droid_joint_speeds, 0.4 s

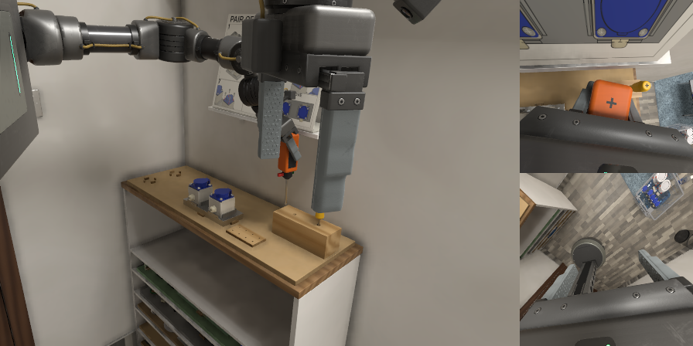R joints -27 136 36 114 -72 36 145, 441 -395 467, 0 0 -100, 0 -100 0, 110. L joints 91 22 -98 76 -69 -28 152, 720 222 270, 54 13 -83, 20 -98 -2, 42. Torso joints 913. Base. Camera 316 -661 570, 32 88 -35, 95 -32 5

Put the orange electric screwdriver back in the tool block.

[0.01, 0.00, 0.01, 0.02, 0.00, 0.00, 0.02, 0.00, -0.05, -0.10, -0.02, -0.15, 0.07, -0.05, -0.02, 0.71, 0.001, 0.000, 0.000, 0.000]
